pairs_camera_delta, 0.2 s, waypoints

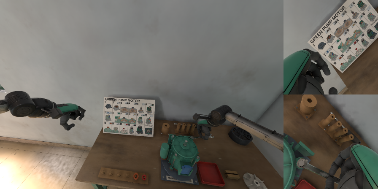R 352 252 605, 4 98 19, 2 -19 98, 0, tips 17 35 106, 19 54 107, 7 45 62, -11 35 94, -22 42 51. L -305 136 490, 0 83 55, -32 53 -79, 15, tips 17 -26 106, 18 -68 108, 6 -44 74, -10 -40 66, -21 -39 59. Base. Camera 755, 0 -83 -55

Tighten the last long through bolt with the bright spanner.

R: position x=+0 y=+1 z=+0 rotation rx=-0.1 ry=-0.1 rz=-0.1 thumb thumb_x=+1 thumb_y=+5 thumb_z=-2 index index_x=+1 index_y=-3 index_z=-1 middle middle_x=+0 middle_y=+0 middle_z=+0 ring ring_x=+0 ring_y=+0 ring_z=+0 little little_x=+0 little_y=+0 little_z=+0 | L: position x=+0 y=+0 z=+0 grip=+1 thumb thumb_x=+0 thumb_y=+0 thumb_z=+1 index index_x=+0 index_y=+0 index_z=+0 middle middle_x=+0 middle_y=+0 middle_z=+0 ring ring_x=+0 ring_y=+0 ring_z=+0 little little_x=+0 little_y=+0 little_z=+0 | base forward=+0 left=+0 turn_left=+0.0
